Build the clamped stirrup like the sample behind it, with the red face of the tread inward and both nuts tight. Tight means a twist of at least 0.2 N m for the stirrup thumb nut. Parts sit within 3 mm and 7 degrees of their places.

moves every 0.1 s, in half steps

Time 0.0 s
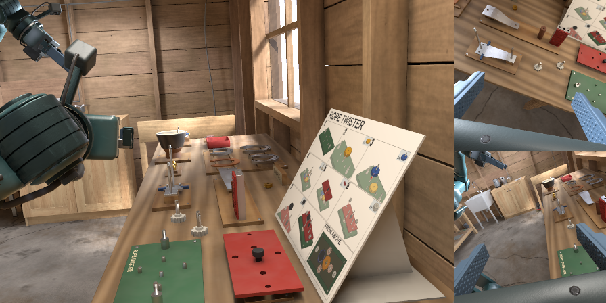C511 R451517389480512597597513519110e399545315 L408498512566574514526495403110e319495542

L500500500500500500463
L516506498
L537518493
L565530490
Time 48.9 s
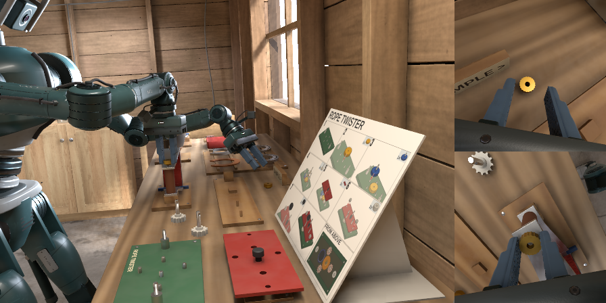C511 R455562535500600500406500535025e429515466 L522578571555573459440500420038e419550608

R500500502500618500500
R500500502500618500500
R500500502500618500500
R500500502500618500500
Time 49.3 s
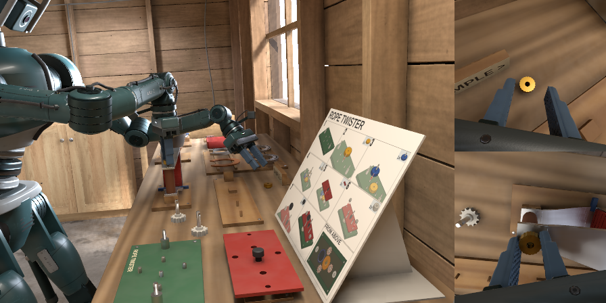C511 R455563535500600500468500595025e429517466 L522578570555573459440500420038e419550608

R500500502500618500500e499508502
R500500502500616500500
R500500502500616500500
R500500502500618500500
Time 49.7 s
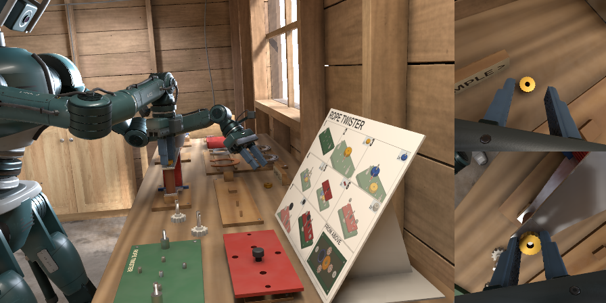C511 R455563535500600500555500584025e428520467 L522578571555573459440501420038e419550608

R500500502500616500500
R500500502500598500500
R500500502500552500500e499504502
hold
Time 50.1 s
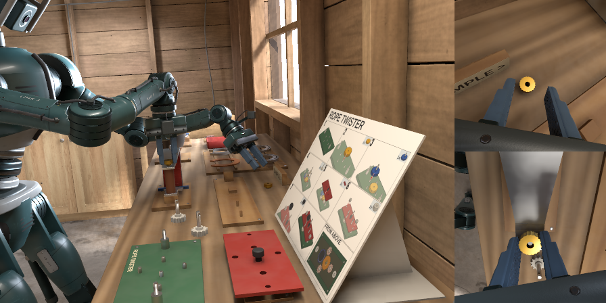C511 R455563535500600500595500531025e427523467 L522578571555573459440501420038e419550608

R500500502500502500500
hold
hold
R500500502500498500510
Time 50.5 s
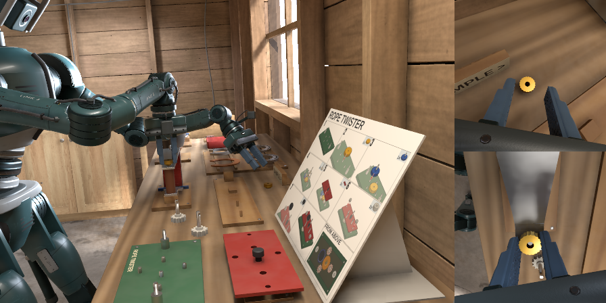C511 R455563535500600500595500530025e427523467 L522578570555573459440500420038e419550608

hold
R500500500
hold
R500500498500482500500
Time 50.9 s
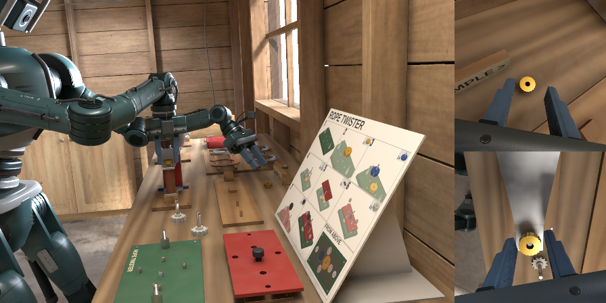C511 R455563535500600500595500531035e427523468 L522578571555573459440500420038e419550608

R500500500500436500500
R500500500500398500500
R500500500500384500500e505480495
R500500500500382500500
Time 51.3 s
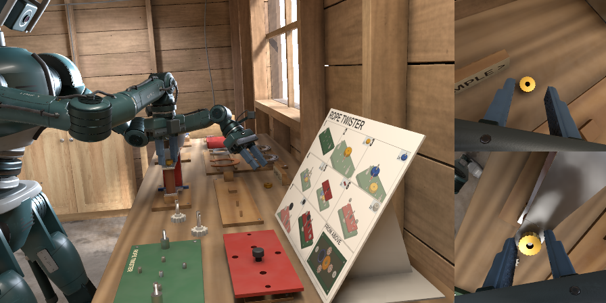C511 R455563535500600500556500583035e428520467 L522578571555573459440500420038e419550608

R500500500500384500500
R500498500500384500500
R500500500500382500500
R500500500500382500500e503482497
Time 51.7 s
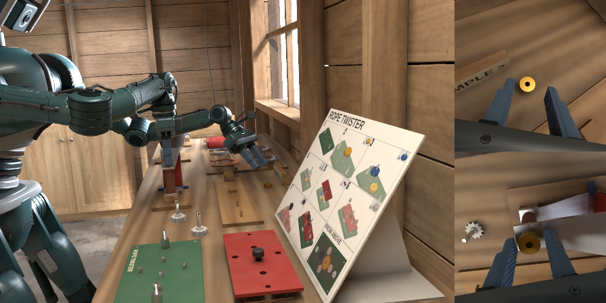C511 R455563535500600500470500595035e428518466 L522578571555573459440500420038e419550608

R500500500500384500500
R500500500500384502500
R500500500500382502500
R500500500500384500500
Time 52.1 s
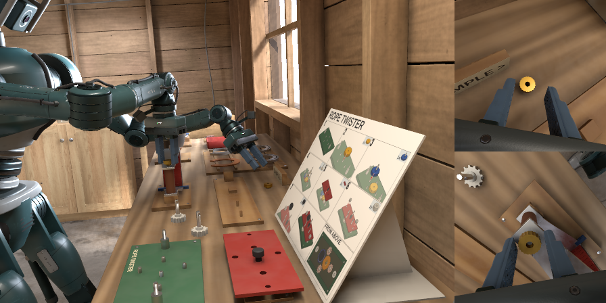C511 R455563535499600500407499536035e429515466 L522578571555573459440500420038e419550608

R500500500501384498500e501488498
R500500500502384500500
R502500500500384500500
R502500500500384500500
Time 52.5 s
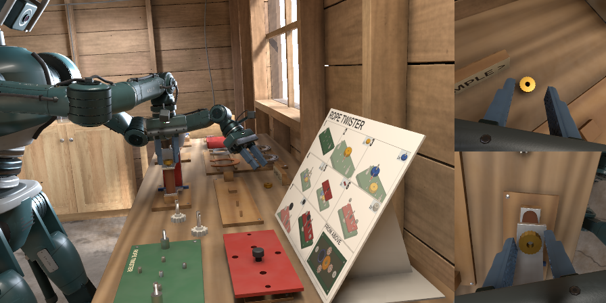C511 R455563535500600500413500451035e429513465 L522578571555573459440500420038e419550608

R500500500500380500500
R500500500500382500500e501486498
R500498500500384500500
R500498500500384500500
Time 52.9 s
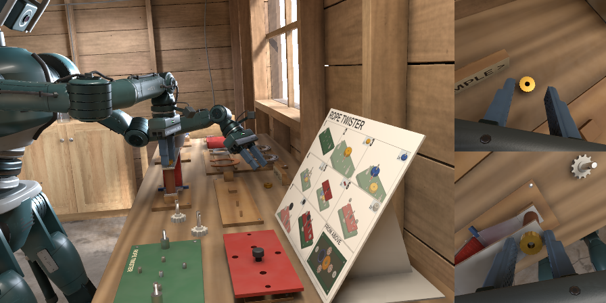C511 R455563535500600500485500401035e429511465 L522578570555573459440500420038e419550608

R500500500502382500500
R500500500502400500483
R500500500500446500500
R500500500
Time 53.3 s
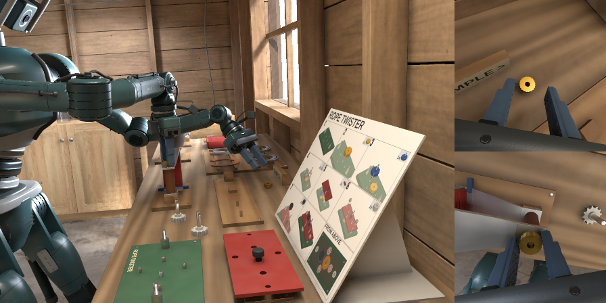C511 R455562535500600500551500414026e429511465 L522578570555573459440500420038e419550608

hold
R500500500500520500500
R500500500500566500491e500500498
R500500500500602500500
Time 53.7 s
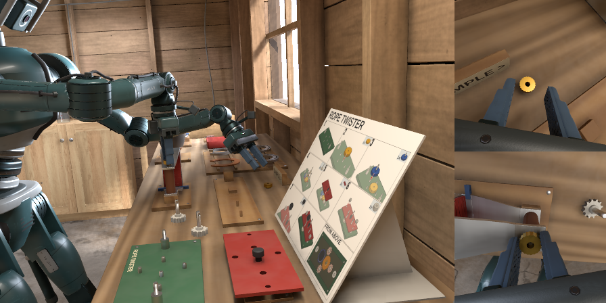C511 R455562535500600500530500405025e429511465 L522578571555573459440500420038e419550608

R500500500500614500500
R499500502500618500500e500502502
R499500502500618500500
R499500502500616500500
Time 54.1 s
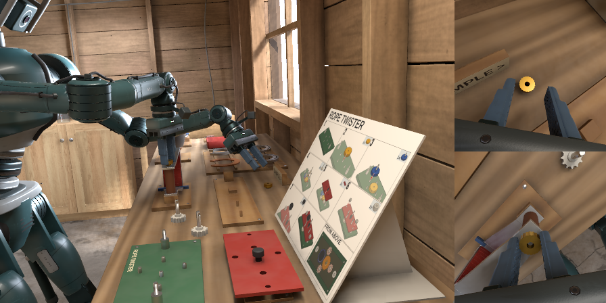C511 R455562535500600500445500416025e429512465 L522578570554573459440500420038e419551608

R499500502500616500500
R499500502500618500500
R500500502500616502500e499506504
R500500502500616502500
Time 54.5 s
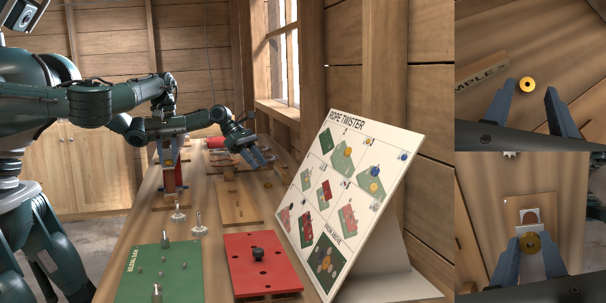C511 R455563535500600500401500490025e429514465 L522578571555573459440501420038e419550608

R500502502500618500500
R500502502500618500500e501506504
R500502502500616500500
R500502502500618500500
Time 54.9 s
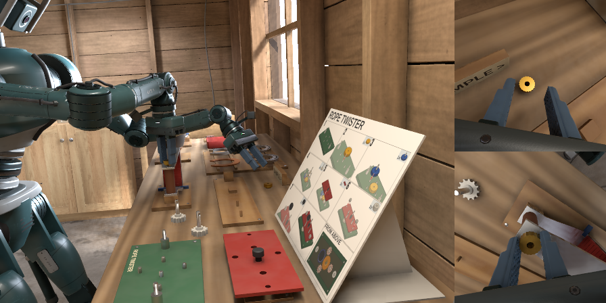C511 R455563535500600500430500571025e429516465 L521578570555573459440500420038e419551608

R500502502500618500500
R500502502500618500500
R500502502500618500500e497512505
R500502502500618500500
